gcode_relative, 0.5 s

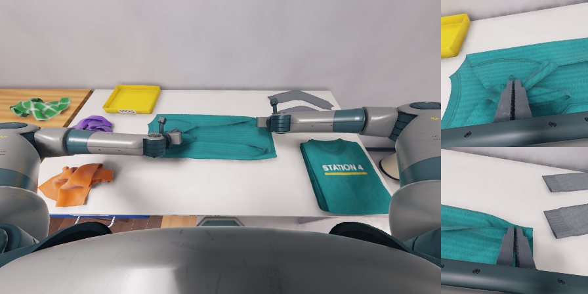R 682 -232 827, 69 0 -72, 0 -100 0, 5. L 604 233 834, 76 0 -65, 0 -100 0, 4. Base. Head 0 57. Camera 125 0 1436, 54 0 -84, 0 -100 0

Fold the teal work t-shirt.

T1 G91 G1 X-1.3 Y-0.7 Z-1.0 A0.0 B0.0 C0.0 S6.5
T2 G91 G1 X-0.2 Y0.0 Z-0.1 A0.0 B0.0 C0.0 S6.1
